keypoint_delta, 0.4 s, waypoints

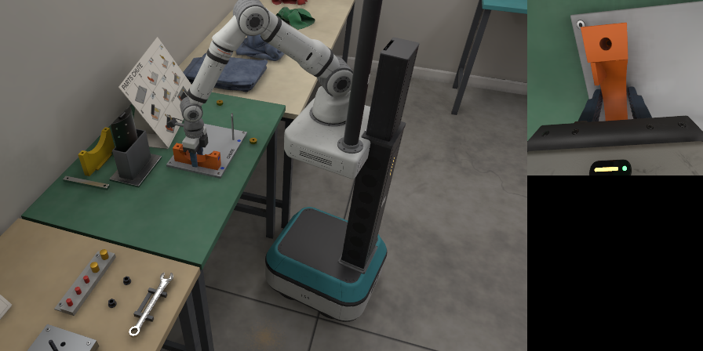R -246 1106 1346, 0 100 0, 31 0 95, 41. Base. Camera 1134, 0 66 75, 100 0 0

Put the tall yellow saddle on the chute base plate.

R500501499497500494503499510
